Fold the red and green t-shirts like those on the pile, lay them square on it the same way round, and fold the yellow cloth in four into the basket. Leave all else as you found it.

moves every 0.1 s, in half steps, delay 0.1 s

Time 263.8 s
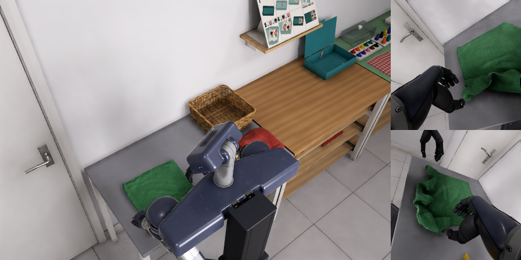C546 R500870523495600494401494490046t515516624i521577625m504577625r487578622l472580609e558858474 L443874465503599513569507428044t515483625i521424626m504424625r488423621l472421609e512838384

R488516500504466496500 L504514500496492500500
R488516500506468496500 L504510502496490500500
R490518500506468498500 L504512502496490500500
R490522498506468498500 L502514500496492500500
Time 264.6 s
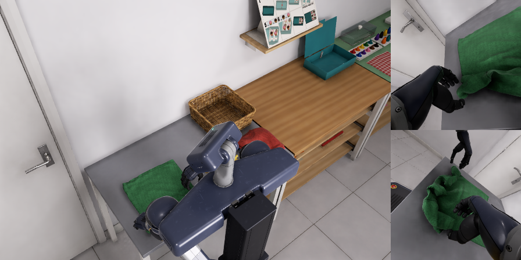C546 R496883523501600500414500449046t515516624i521577625m504577625r487578622l472580609e552858479 L444884466503600507576503435044t515483625i521424626m504424625r488423621l472421609e515838387

R502526498 L502522498
R500514498 L502514498
R500506498 L500506498
hold
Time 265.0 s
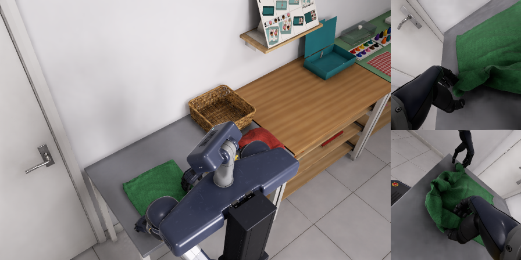C546 R496887523501600500414500449046t515516624i521577625m504577625r487578622l472580609e553858478 L444887466503600508576503436044t515483625i521424626m504424625r488423621l472421609e515837387

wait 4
R502498498
hold
hold
hold
Rt500505501i500495500m500495500r500495500l500494500 Lt500493500i500506500m500505500r500505500l500505500
hold
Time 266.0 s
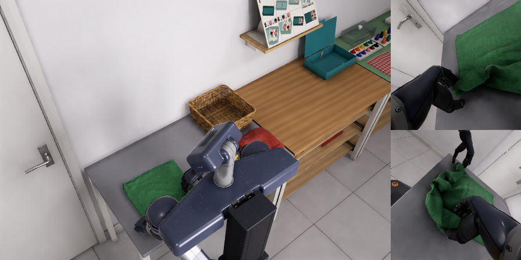C546 R497887523500600500414500449044t515517624i521576625m504576625r488577622l472578609e553858477 L444887466503600508576503436041t515481625i521425626m504425625r488425621l472422609e515837387

Rt500505500i500495500m500495500r500495500l500494500 Lt500494500i500506500m500505500r500505500l500505500
Rt500505500i500495500m500495500r500495500l500495500 Lt500495500i500506500m500505500r500505500l500505500
Rt500505500i500495500m500495500r500495500l500495500 Lt500496500i500506500m500505500r500504500l500505500
Rt500504500i500495500m500495500r500495500l500495500 Lt500496500i500506500m500505500r500504500l500505500
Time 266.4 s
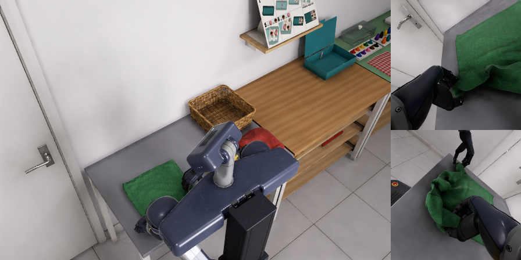C546 R497887523500600500414500449032t515523625i521570625m504570625r488571622l472571609e553858477 L444887466503600508576503436027t515474625i521433626m504431625r488431621l472429609e515837387

Rt500505500i500495500m500495500r500495500l500495500 Lt500495500i500506500m500505500r500504500l500505500
Rt500505500i500495500m500495500r500495500l500495500 Lt500495500i500506500m500505500r500504500l500505500
Rt500505500i500495500m500495500r500495500l500495500 Lt500495500i500506500m500505500r500504500l500505500
Rt500505500i500495500m500495500r500494500l500495500 Lt500495500i500506500m500505500r500504500l500505500
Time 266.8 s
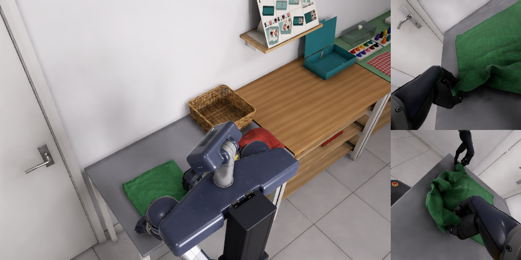C546 R497887523500600500414500449020t515529625i521564625m504563625r488564622l472565609e553858477 L444887466503600508576503436014t515469625i521441626m504438625r488436621l472435609e515837387

Rt500505500i500495500m500494500r500494500l500495500 Lt500495500i500506500m500505500r500504500l500505500
Rt500505500i500494500m500494500r500494500l500495500 Lt500495500i500507500m500505500r500504500l501506500
Rt500505500i500494500m500494500r500494500l500495500 Lt500495500i500507499m500505500r500505500l501506500
Rt499506500i500494500m500494500r500494500l500495500 Lt499495500i500507499m500506500r500505500l500506500
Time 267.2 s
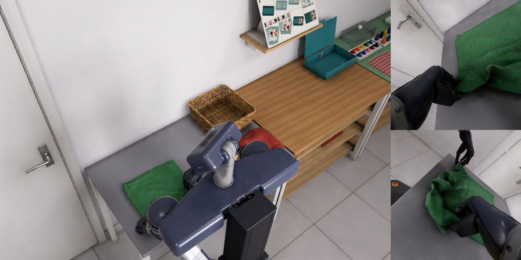C546 R497887523500600500414500449007t516535625i521557626m504556626r487557622l472558609e553858477 L444887466503600508576503436002t515463625i521448626m504444626r488441621l472442609e515837387

Rt499506500i500494500m500494500r500494500l501495500 Lt500493499m500506499r500505500l500505500
Rt500506500i500493499m500494500r500494500l501495500 Lt500492499m500506499r500505500l500505500
Rt500509499i500492498m500494499r500495499l500495500 Lt500492498i499503499m500502499r500507500l500504500
Rt500510497m501496498l500496500 Lt501484494i498508497m500503498r500507500
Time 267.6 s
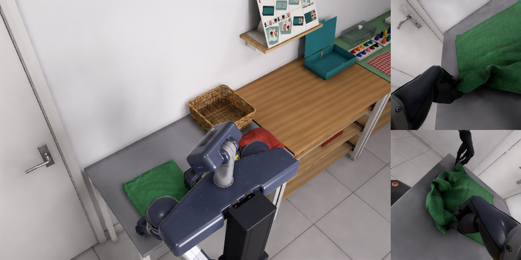C546 R497887523500600500414500449000t515537626i521553626m503551627r487549622l473552609e553858477 L444887466503600508576503436000t515462626i522449626m504449626r488448622l472449610e515837387

Rt501519494i499489496m501494497 Lt502476490i498513495m501505497
Rt502526490i498485494m501493496 Lt503474489i498515494m501506497
Rt502528488i497484493m501492496 Lt503475490
hold
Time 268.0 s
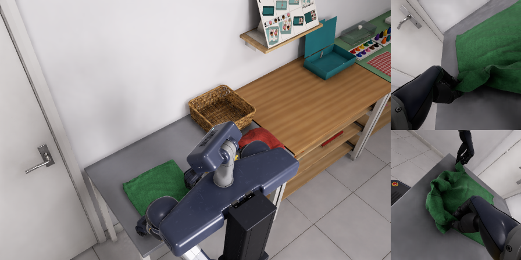C546 R497887523500600500414500449000t516538626i523553626m504548626r487547621l472549609e553858477 L444887466503600508576503436000t513460625i519448626m504449625r488453622l472451609e515837387

hold
hold
Rt502527489
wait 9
R502496498500502500500 L500494496
R502490498500504500500 L500490496500502500500
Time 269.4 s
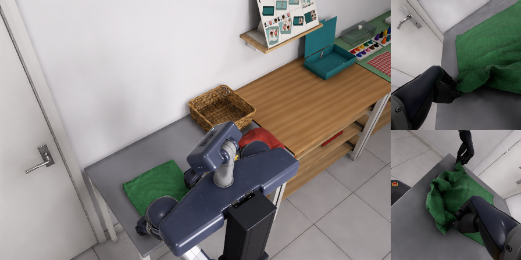C546 R497887523501600500414500450000t515539626i517554626m504548626r487547621l472549609e553858477 L444887466503600508576503436000t513460625i518447626m504449625r488454622l472451609e515837387

R502482500498508500500 L498482496502506500500
R504476500496512498500 L496474496502508498500
R508472500496518498500 L494470494504510498500
R512470502496524500500 L492470492504512498500
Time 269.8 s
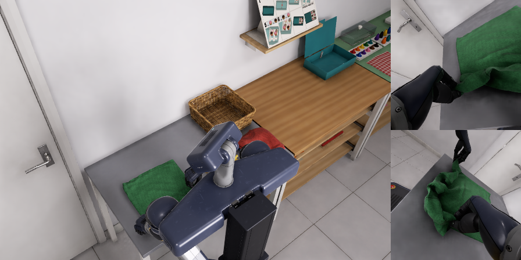C546 R498881523501600497408500460000t515539626i517554626m504548626r487547621l472549609e553858477 L443881465504599510572504431000t513460625i517447626m504449625r488454622l472451609e512838385

R516472501494528500500 L492472492504512496500
R518474501492530500500 L492476492506512496500
R518480501492532502500 L492482492506512498500i502516494
R520484499494532502500 L494486494504510498500
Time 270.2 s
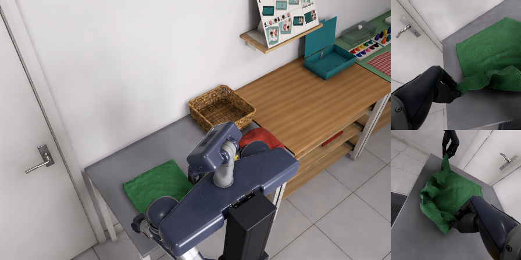C546 R501877523500600492402498479000t515539626i517554626m504548626r487547621l472549609e556858475 L441877464507599513566505425000t513460625i518447626m504449625r488454622l472451609e509840383

R522486499494532502500 L494490494504508498500
R522490499494530504500 L494492494504506500500
R520494499494526504500 L492494496504506500500
R518496499496524502500 L494496496
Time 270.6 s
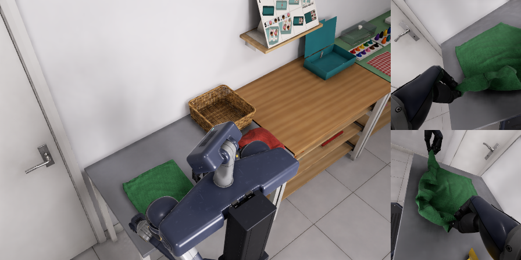C546 R505874523495599488400495502000t515539626i517554626m504548626r487547621l472549609e562858470 L440875463508599515562507422000t514460625i519448626m504449625r488454622l472451609e507841383

R514498499496518502500 L496498496502502498500
R508498498498510502500
hold
R502500500
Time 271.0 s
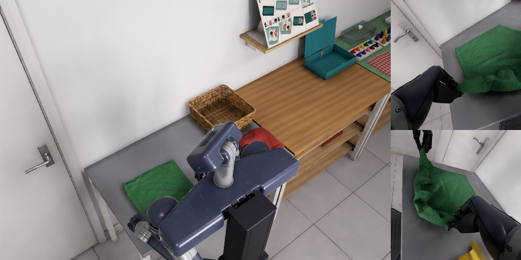C546 R507874523493599487401494511000t515539626i517554626m504548626r487547621l472549609e564857467 L439875463509598516561507421000t514460625i519448626m504449625r488454622l472451609e507841383

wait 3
R502496500500504500500 L498498500500502500500
R504494500498508502500 L496494500
R506490504496514502500 L492490502502504498500
R510486508496520504500 L486484505504504498500
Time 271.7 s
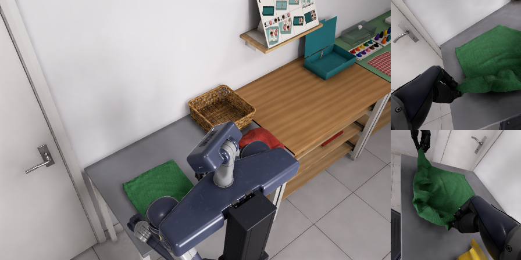C546 R508873523492599486401494515000t515539626i517554626m504548626r487547621l472549609e565857466 L439874463510598516560507421000t514460625i519448626m504449625r488454622l472451609e505843384

R512480510494524504500 L480478507506506496500
R512476512494528506500 L478472509506506496500
R507472516494530506500 L478468511504506496500
R505468516494528506500 L475466513504506496500
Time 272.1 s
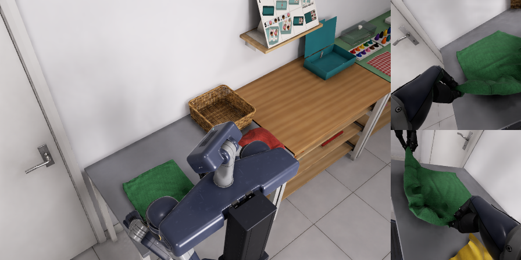C546 R510869526485598484406492534000t515539626i517554626m504548626r487547621l472549609e565857465 L434869465513597519557509418000t514460625i519448626m504449625r488454622l472451609e498849391

R503462518494528506500 L473462517506508496500
R501460518496530506500 L473458521506508496500
R497456518496528506500 L473454523506506498500
R491454520496524506500 L473452525504504498500
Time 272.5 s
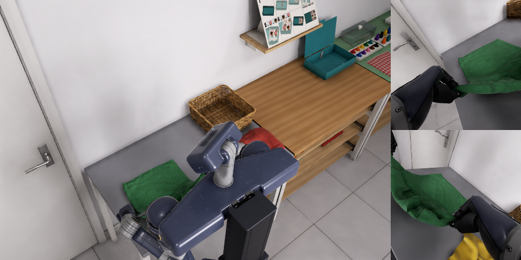C546 R510861530478596484417490554000t515539626i517553626m504548626r487547621l472549609e563857467 L429861469517596523553511416000t514460625i519448626m504449625r488454622l472451609e487856403

R489452524498522504500 L473450525504504498500
R487452526498520504500 L473450525504504498500
R485450525500518504500 L475450525504504498500
R483452525500516504500 L477452525504504498500
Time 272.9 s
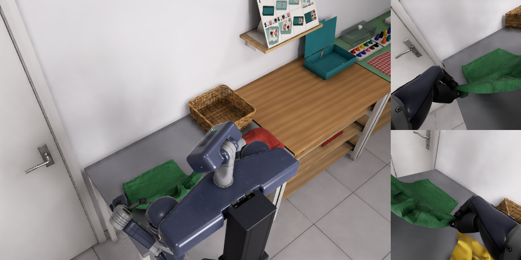C546 R506849537471595487428488568000t515539626i517553626m504548626r487547621l472549609e555858475 L422849476519595525550513414000t514460625i519448626m504449625r488454622l472451609e472858418

R485456521500512502500 L479456521
R487460520500510502500 L483462519502502498500
R491472514 L489472514
R496484508502504500500 L494482508
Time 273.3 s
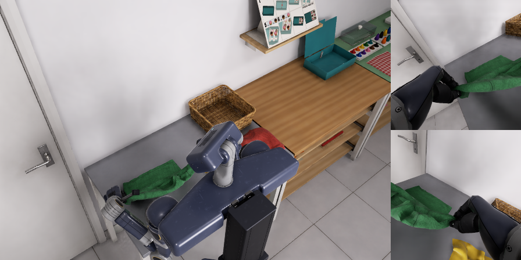C546 R503841541469594489434487574000t515539626i517554626m504548626r487547621l472549609e547857484 L418841480520594526549514414000t514460625i519448626m504449625r488454622l472451609e462857427

R500492502
hold
R500498498500500502500
hold
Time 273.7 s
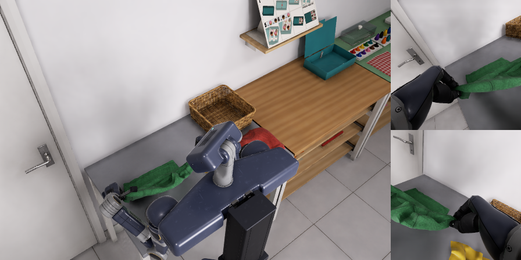C546 R502840542469594490434486574000t515539626i517554626m504548626r487547621l472549609e546857485 L418840481520594526549513414000t514460625i519448626m504449625r488454622l472451609e461856428

hold
hold
hold
L502498498
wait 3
R500492504 L498492504502500502500
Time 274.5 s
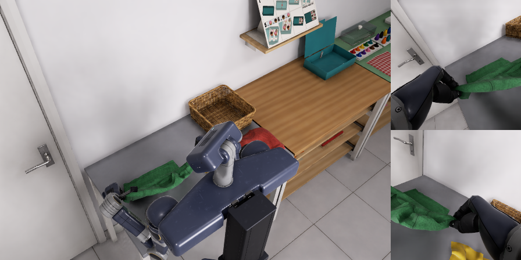C546 R502840542468594490435486574000t515539626i517554626m504548626r487547621l472549609e546857485 L418840481520594526549514414000t514460625i519448626m504449625r488454622l472451609e461856428

R496482510502500502500 L494482508504500502500
R489468520506500504500 L485468517506500504500
R483456529508500506500 L477456527510500504500
R477446537510500508500 L473446535512500506500
